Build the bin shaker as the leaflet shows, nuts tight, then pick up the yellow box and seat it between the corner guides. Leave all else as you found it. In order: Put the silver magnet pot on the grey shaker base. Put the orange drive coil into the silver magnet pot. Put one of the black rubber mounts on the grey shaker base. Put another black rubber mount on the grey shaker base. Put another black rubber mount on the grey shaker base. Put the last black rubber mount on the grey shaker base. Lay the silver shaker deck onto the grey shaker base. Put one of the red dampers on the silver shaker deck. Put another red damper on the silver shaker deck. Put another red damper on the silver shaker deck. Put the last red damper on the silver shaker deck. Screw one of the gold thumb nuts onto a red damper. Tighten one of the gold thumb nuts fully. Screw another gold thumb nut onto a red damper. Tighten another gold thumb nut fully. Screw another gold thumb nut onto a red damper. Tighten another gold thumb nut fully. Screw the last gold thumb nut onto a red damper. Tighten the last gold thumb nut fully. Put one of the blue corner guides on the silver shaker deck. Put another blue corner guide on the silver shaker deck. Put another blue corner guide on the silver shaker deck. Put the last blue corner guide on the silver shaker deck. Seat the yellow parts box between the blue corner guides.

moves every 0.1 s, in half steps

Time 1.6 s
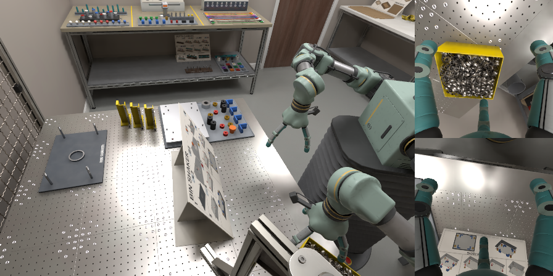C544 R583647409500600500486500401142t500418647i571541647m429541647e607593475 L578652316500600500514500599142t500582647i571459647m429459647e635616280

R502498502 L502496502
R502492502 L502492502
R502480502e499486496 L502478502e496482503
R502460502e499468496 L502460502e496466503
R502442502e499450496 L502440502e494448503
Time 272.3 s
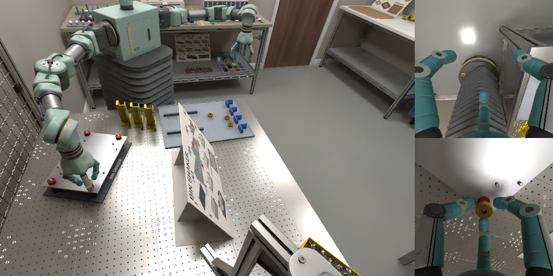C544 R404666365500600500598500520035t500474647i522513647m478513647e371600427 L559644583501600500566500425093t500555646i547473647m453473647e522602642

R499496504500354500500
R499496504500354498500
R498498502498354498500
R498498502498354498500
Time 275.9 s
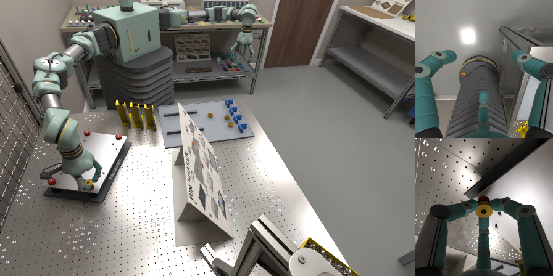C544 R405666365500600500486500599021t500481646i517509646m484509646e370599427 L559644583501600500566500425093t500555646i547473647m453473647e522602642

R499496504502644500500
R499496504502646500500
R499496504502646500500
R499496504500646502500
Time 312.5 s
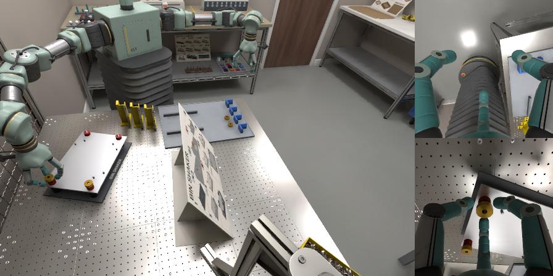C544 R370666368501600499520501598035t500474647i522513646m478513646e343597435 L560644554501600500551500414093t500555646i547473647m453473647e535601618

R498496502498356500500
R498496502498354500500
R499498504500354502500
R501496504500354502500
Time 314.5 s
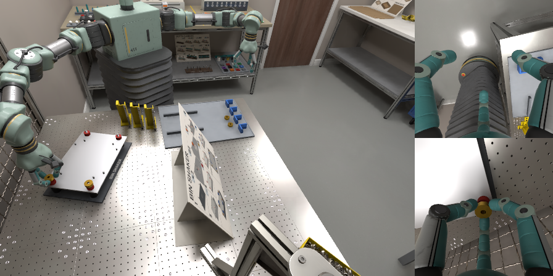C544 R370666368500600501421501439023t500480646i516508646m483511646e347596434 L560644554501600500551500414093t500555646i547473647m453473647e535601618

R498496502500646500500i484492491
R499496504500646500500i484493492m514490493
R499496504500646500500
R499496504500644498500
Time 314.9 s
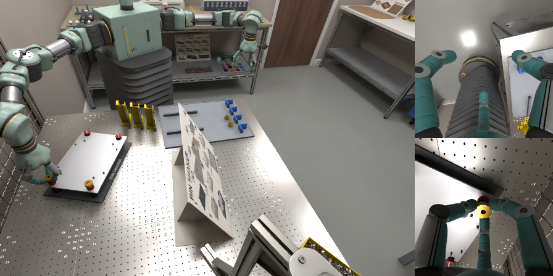C544 R370666368501600501404501528022t500481646i516508646m484511646e346596434 L560644554501600500551500414093t500555646i547473647m453473647e535601618

R501496504500644498500m514489492
R501496504500644500500
R500496502500646500500
R500496502500646500500
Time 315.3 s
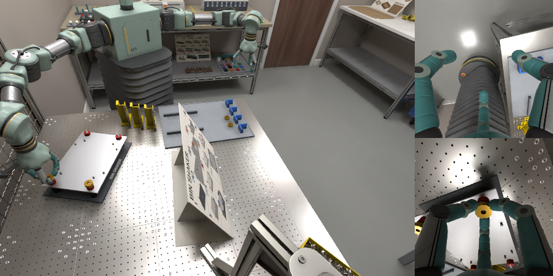C544 R369666369502600499456501590022t500481646i516509646m483511646e344597435 L560644554501600500551500414093t500555646i547473647m453473647e535601618

R500496502500646500500
R500496502500646498500e506498497
R500496502500646498500
R500496502500644498500
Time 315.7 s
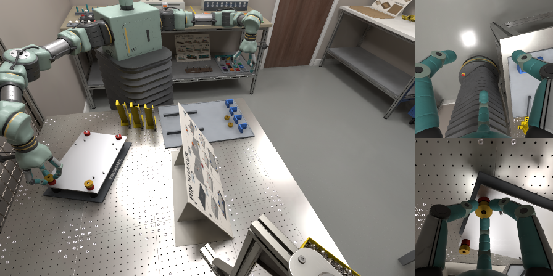C544 R369666369501600498537501593022t500482646i516509646m484511646e343597435 L560644554501600500551500414093t500555646i547473647m453473647e535602618

R500496502500644500500
R500496500500644500500t500511495i483493491m513488492
R500496500500646500500
R500496500500646500500
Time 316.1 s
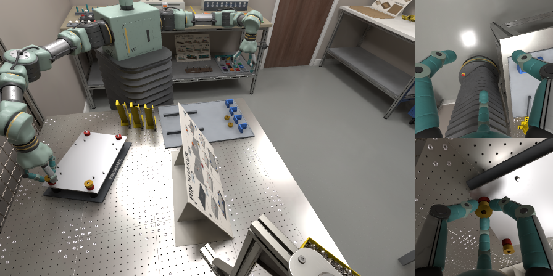C544 R370666369500600498589501546022t500481646i516509646m484511646e344597435 L560644554501600500551500414093t500555646i547473647m453473647e535602618

R500496500500646500500
R500496500500646500500
R500496500500646498500
R498496500500646498500
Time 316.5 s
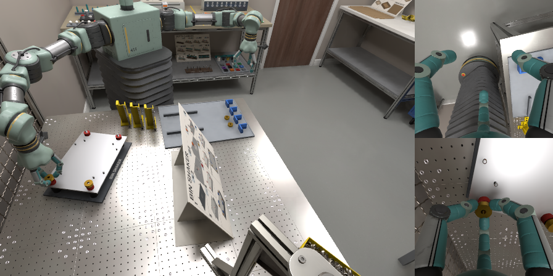C544 R370666369499600499594501465022t500481646i516509646m484510646e345598435 L560644554501600500551500414093t500555646i547473647m453473647e535602618

R498496500500644500500
R498496500500644500500
R498496500500638500500t500509496i487495493m510492494
R498496500500602500500t500503499i496498498m504497498e514500499
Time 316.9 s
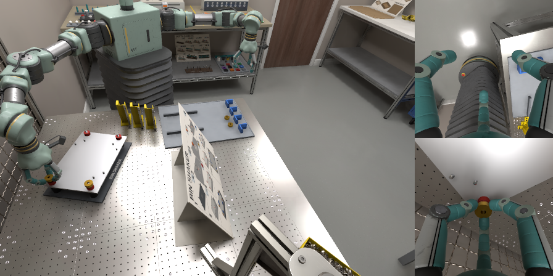C544 R370666369499600500530501404022t500481646i516509646m483510646e345599434 L560644554501600500551500414093t500555646i547473647m453473647e535602618

R496496501500560500500t500499500i501500500m500501500
Rt500498500i502501500m498501500
Rt500497500i502502500m497501500
Rt500497500i502502500m496502500
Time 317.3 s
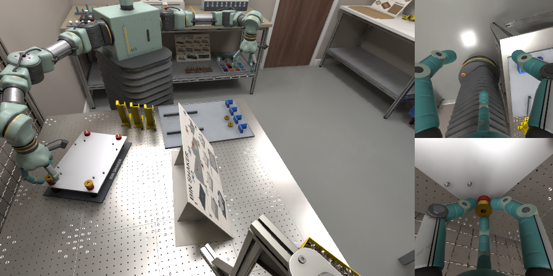C544 R370666368499600501513501401028t500477646i519510646m481512646e346599434 L560644554501600500551500414093t500555646i547473647m453473647e535601618

Ri502502500m498501500
Ri502502500
Rt500499500i502502500m499500500
R501498504500474500500
R501498504498430500500t500499500m498500501
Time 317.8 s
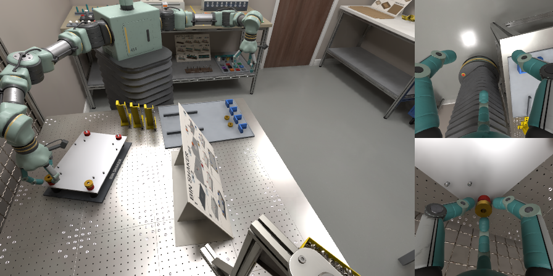C544 R370666368499600501515501401033t500475647i521512646m479513646e346599434 L560644554501600500551500414093t500555646i547473647m453473647e535601618

R501496504498390500500
R499496504498366500500
R498496502500358500500
R498496502500354500500
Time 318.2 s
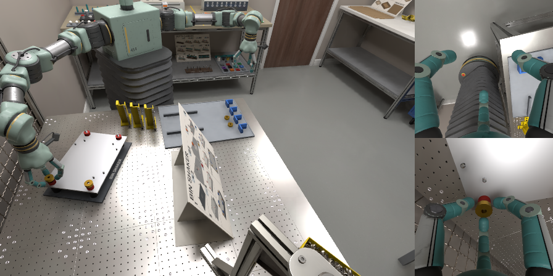C544 R370666369499600499574500433035t500475647i522512646m478513647e345598435 L560644554501600500551500414093t500555646i547473647m453473647e535601618

R498496502500354500500
R499496504498354500500
R499498504498354500500
R499498504498354500500
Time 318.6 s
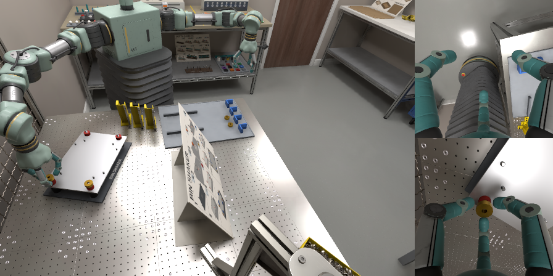C544 R370666368500600498599500510035t500475647i522512646m478513647e343598435 L560644554501600500551500414093t500555646i547473647m453473647e535601618

R498498502500354502500
R498496502500354502500
R500496502498354500500
R500496502498354500500
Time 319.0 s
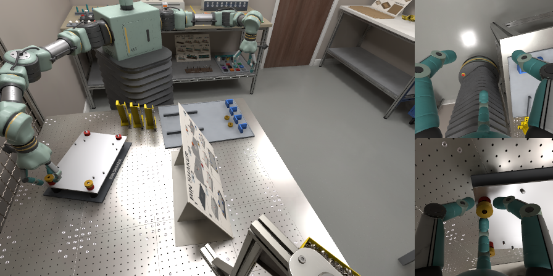C544 R370666368501600498559501581035t500475647i522512646m478513647e344598435 L560644554501600500551500414093t500555646i547473647m453473647e535601618

R498496502498354500500
R499496504500354500500e516494497
R499496504500354500500
R500496502498356500500
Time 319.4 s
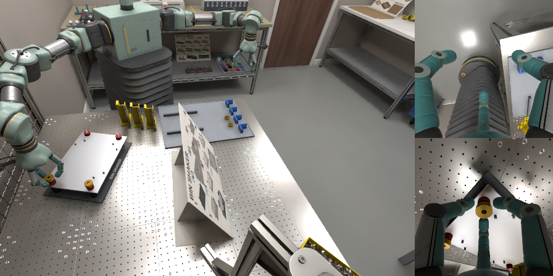C544 R370666369502600499480501598035t500475647i522512646m478513647e344597435 L560644554501600500551500414093t500555646i547473647m453473647e535601618

R500498502498356500500
R500498502498354500500
R498498502500354500500
R496496503500354500500
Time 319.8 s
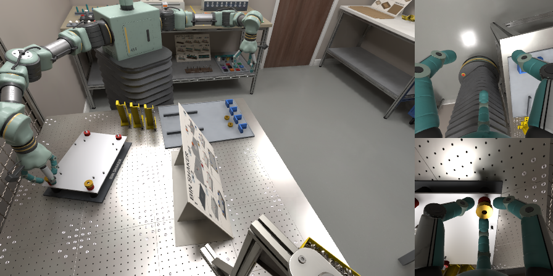C544 R370666368502600500414502551035t500475647i522512646m478513647e345597434 L560644554501600500551500414093t500555646i547473647m453473647e535601618

R499496504500354500500
R499496504498354500500
R501496504498354500500
R498496502498354500500
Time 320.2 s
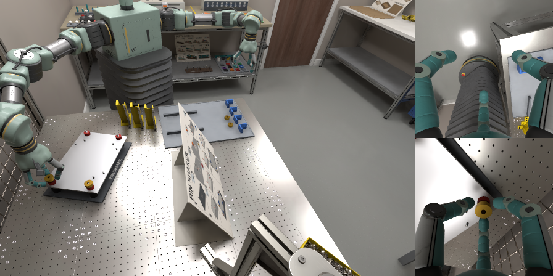C544 R370666368501600501405501470035t500475647i522512646m478513647e346596434 L560644554501600500551500414093t500555646i547473647m453473647e535601618

R498498502498354500500t500505500i496498500m505497500
R498498502500354500500
R501498504500380500500t500505500i496498500m505497500
Rt500501500i496498500m505497500
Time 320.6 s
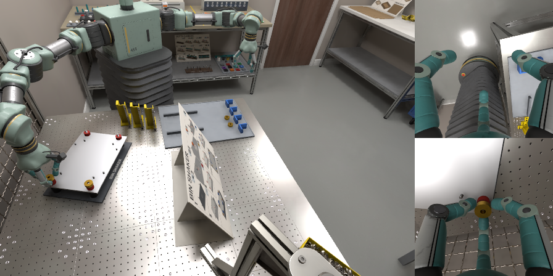C544 R370666368500600501456501410026t500478647i518511646m482510647e347596434 L560644554501600500551500414093t500555646i547473647m453473647e535601618

R499496504500494500500i496498500m502499499
R498496502500562500500t500503499i499499499m504499498
R498496502500610500500t500507497i495497497m508496496
R498498502500634500500t500510496i490495494m512493494
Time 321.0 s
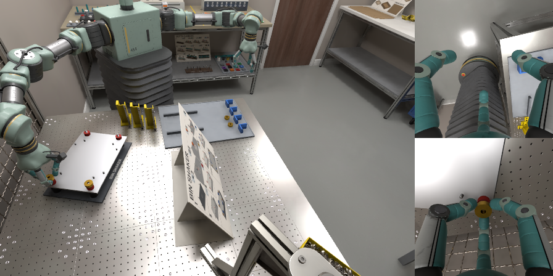C544 R370666368500600501441501419024t500479647i517509646m483510647e347596434 L560644554501600500551500414093t500555646i547473647m453473647e535601618

R498496502500642500500t500511496i488494494m513491493
R498496502500644500500t500512495i487494493m514490492e508496498
R498496502500646500500t500512494i485493493m516489491
R500496502500646500500t500513494
